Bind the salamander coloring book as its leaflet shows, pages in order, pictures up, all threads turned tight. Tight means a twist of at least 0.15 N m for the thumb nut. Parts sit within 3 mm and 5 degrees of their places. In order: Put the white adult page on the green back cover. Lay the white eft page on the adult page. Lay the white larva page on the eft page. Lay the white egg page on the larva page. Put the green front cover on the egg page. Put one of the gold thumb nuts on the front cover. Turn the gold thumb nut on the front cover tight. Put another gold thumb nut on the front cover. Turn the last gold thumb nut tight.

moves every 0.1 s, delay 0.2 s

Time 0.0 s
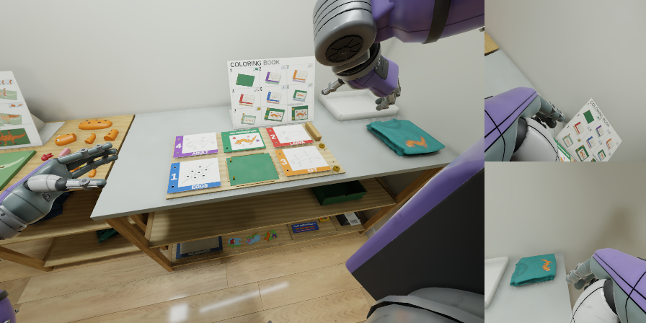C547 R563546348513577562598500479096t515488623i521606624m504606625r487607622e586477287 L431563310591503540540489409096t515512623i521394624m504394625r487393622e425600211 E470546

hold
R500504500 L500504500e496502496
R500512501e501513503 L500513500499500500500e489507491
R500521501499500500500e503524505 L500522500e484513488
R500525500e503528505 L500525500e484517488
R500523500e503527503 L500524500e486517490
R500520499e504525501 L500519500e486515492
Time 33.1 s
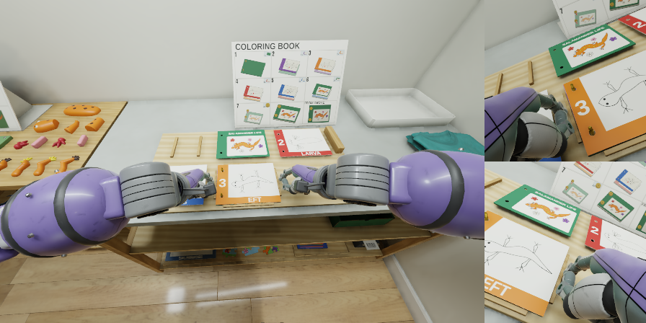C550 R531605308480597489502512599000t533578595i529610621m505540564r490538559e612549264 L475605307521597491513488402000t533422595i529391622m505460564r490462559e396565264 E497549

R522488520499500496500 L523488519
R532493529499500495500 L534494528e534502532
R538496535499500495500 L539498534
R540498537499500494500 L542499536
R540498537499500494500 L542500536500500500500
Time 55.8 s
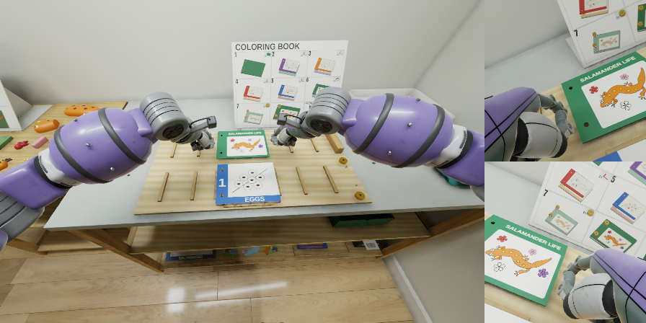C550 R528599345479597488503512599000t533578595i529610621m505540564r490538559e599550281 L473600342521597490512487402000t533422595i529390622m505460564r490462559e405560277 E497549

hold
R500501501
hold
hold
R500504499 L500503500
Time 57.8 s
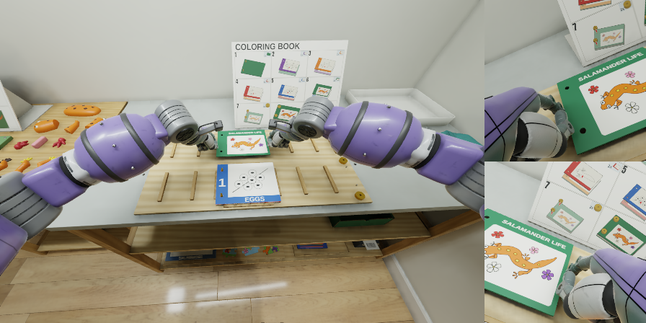C550 R525606351480597489504512599000t533578595i527610621m505540564r490538559e594553284 L475606349521597491513488402000t533422595i527390622m505460564r490462559e410562280 E497549

R499491500i504499500 L501490500i504500500
Li504501500
R498498499i504499500
Li504501500
Li504501501
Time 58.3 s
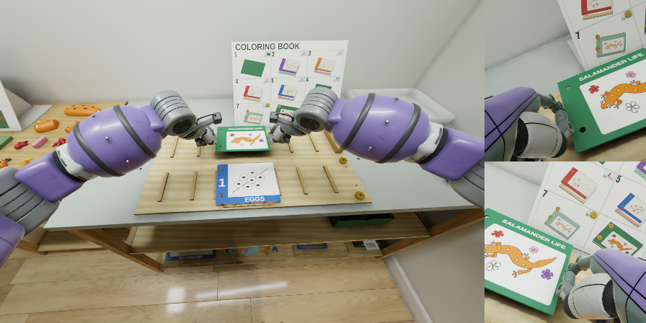C550 R525602351480597489504512599000t533578595i528610621m505540564r490538559e594551284 L474602349521597491514488402000t533422595i528390621m505460564r490462559e409561280 E497549

Ri504499500 Li504502501
Li504501501
hold
Ri504499501 Li504500500
Li504500499
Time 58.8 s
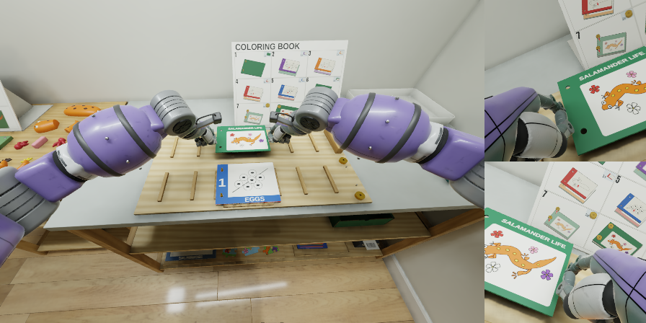C550 R525602351480597489504512599000t533578595i528610621m505540564r490538559e594551284 L474602349521597491514488402000t533422595i528390622m505460564r490462559e409561280 E497549

Ri505500501 Li504499499
Li504500500
Ri505501499 Li504501500
R498499498i504500499 L503499498
R499496493 L503496492
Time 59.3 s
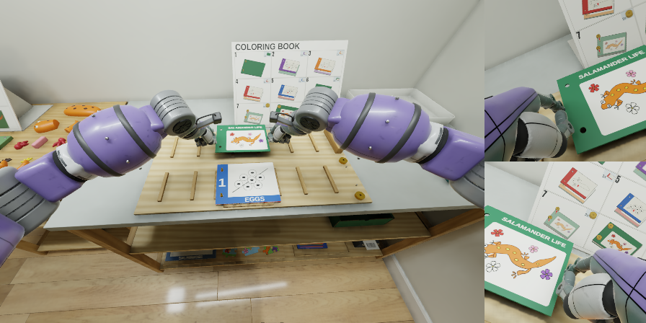C550 R525602351480597489504512599000t533578595i529611622m505540564r490538559e594551284 L474602349521597491514488402000t533422595i529389621m505460564r490462559e409561280 E497549

R499494485i504500499 L504494484i504501500
R500494473i504498500 L504495473
R501497463e517496486 L505497464e485501488
R502499455i504497501e520495482 L505498455i504501501e484501486
R503499450 L505499450e484503484
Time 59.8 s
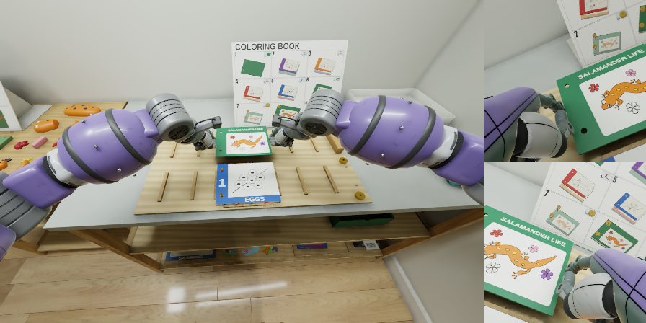C550 R526600343480597490505511599000t533578595i529611621m505540564r490538559e597551282 L475600341521597491514488402000t533422595i529390621m505460564r490462559e407561278 E497549

R503499447 L506500448e486505484
R503499448 L506500449i503501500e489505486
R502500454 L505500454i503500499e491505488
R501502463i503500500 L504502463e494505491
R500506474 L504506474i503501500
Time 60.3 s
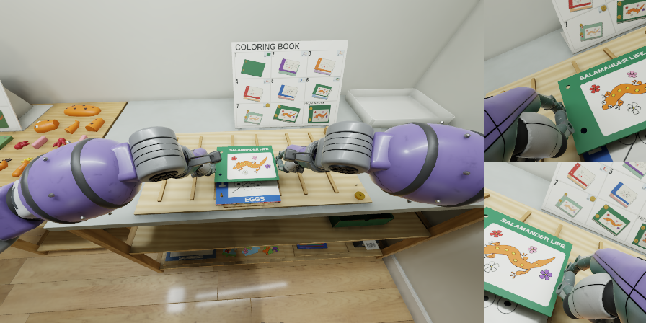C550 R528600318480598490504511599000t533578595i530609622m505540564r490538559e607549272 L477600316521597492514489402000t533422595i529390622m505460564r490462559e400563271 E497549

R500508484 L503508484
R499506492 L502506492
hold
Ri502500500
hold
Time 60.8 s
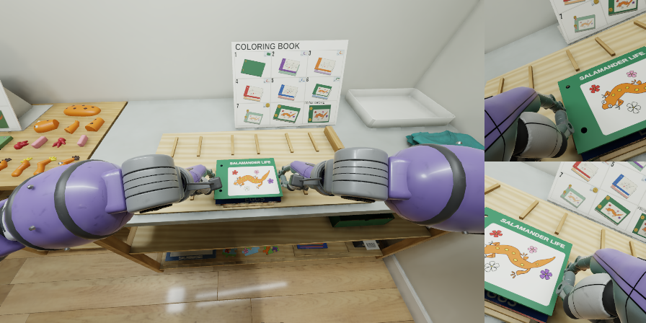C550 R529602309480597490504511599000t533578595i529610622m505540564r490538559e611549267 L477602307521597491514488402000t533422595i529390621m505460564r490462559e398565267 E497549

R499500500 Li502501500
R499501500 L502501500
R499503500 L502503501500502499500
R499504500 L501504500
R499504499 L501504500i503500500
R499504499 L501504500i503499500
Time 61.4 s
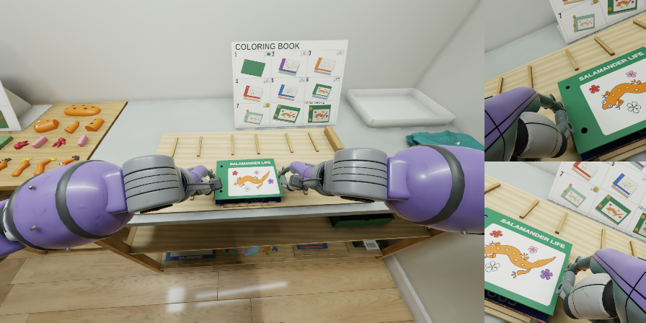C550 R529602309480597489504512599000t533578595i529610621m505540564r490538559e611550267 L477602307521597491514488402000t533422595i529391621m505460564r490462559e398565267 E497549

R499504499 L501505500
R498504500 L501505499
R498505500 L501505499
R498505499 L501504500
R499505499 L502505500
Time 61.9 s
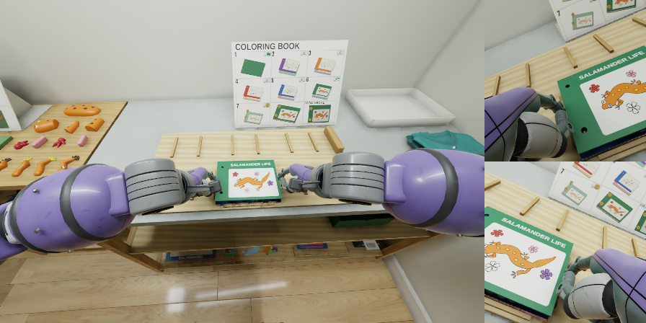C550 R529605309480597489504512599000t533578595i529610621m505540564r490538559e610551266 L477605307521597491513488402000t533422595i529390621m505460564r490462559e398566266 E497549

R499505499i503499499 L502505500
R500504500 L501504499
R501502500 L499504499
R503501500 L497503499
R505499500i502501500 L495502499i501502500
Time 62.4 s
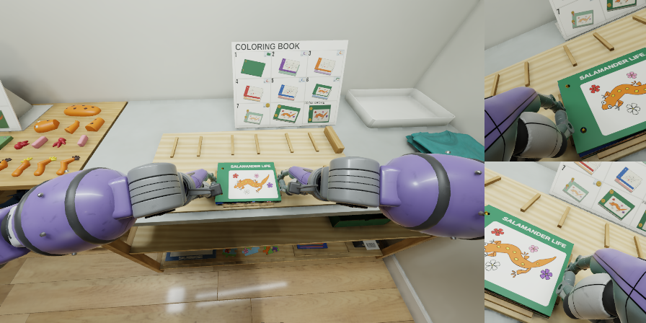C550 R529607309480597489504512599000t533578595i529609621m505540564r490538559e610552266 L477606307521597492513489401000t533422595i529389621m505460564r490462559e398567265 E497549

R505498501 L495501499
R504496501i499500501 L495498500i499502500
R503494500i498500501 L497493500i498500500
R502488500 L498488500i498499500
R501486500 L499486500
